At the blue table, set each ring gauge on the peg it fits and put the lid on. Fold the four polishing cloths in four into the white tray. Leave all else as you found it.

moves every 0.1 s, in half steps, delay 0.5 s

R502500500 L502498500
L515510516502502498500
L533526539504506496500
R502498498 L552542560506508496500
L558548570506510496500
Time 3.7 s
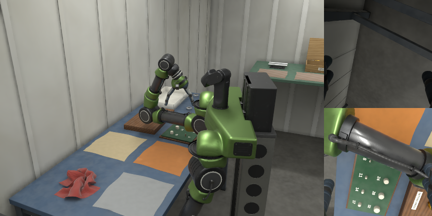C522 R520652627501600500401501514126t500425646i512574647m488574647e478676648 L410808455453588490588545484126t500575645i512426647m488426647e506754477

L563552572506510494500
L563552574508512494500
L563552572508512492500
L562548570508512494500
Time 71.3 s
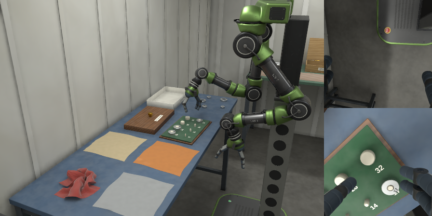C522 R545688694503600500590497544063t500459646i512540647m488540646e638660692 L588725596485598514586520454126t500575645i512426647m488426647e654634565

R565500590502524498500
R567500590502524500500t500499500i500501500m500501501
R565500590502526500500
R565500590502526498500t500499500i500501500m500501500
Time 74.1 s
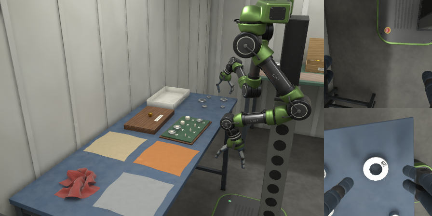C522 R616691789503600498589496454072t500455646i512544647m488544647e639659700 L588724596485598514586520454126t500575645i512426647m488426647e654634565

hold
R498500498
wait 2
R498518498
R496538496502498500500
R494552496
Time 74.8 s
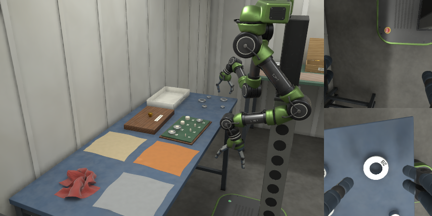C522 R615691788503600498589496454072t500455646i512544647m488544647e639659699 L588724596485598514586520454126t500575645i512426647m488426647e654634565

R494550496
R496544496
R498538498
R500534498
R500530500
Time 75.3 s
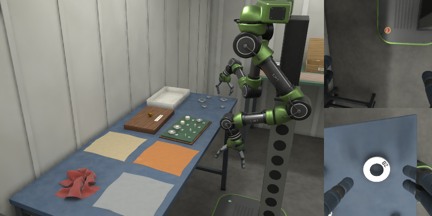C522 R615695788503600498589496454072t500455646i512544647m488544647e639659699 L588724596485598514586520454126t500575645i512426647m488426647e654634565

R500520498
hold
hold
R500500498500498500500
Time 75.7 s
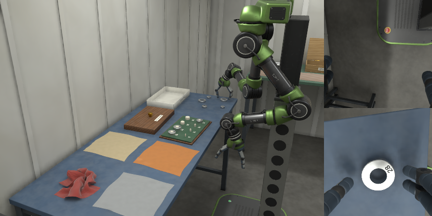C522 R614703788504600498589496455072t500455646i512544647m488544647e639660696 L588724596485598514586520454126t500575645i512426647m488426647e654634565

hold
hold
Rt500504500i500496500m500496500
Rt500512500i500488500m500488500
Ri500488500m500488500
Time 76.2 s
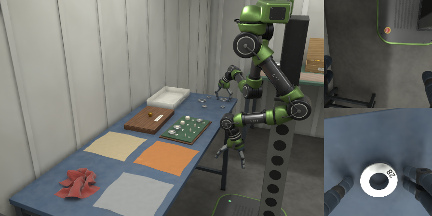C522 R614706788503600499589496455072t500455646i512544647m488544647e639660696 L588724596485598514586520454126t500575645i512426647m488426647e654634565

Rt500512500i500488500m500488500
Rt500502500i500498500m500498500
Rt500506499i500496499m500496499
Rt500511497i500492498m500493498
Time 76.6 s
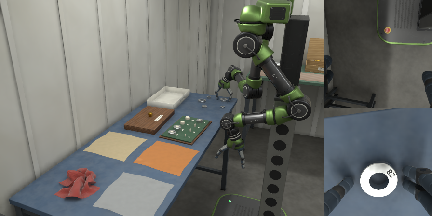C522 R614706788503600499589497455069t500456646i512542647m488542647e639660696 L588724596485598514586520454126t500575645i512426647m488426647e654634565

Rt500513497i500490498m500490498
hold
Rt500513497i500489498m500489498
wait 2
R502474500
R500452500
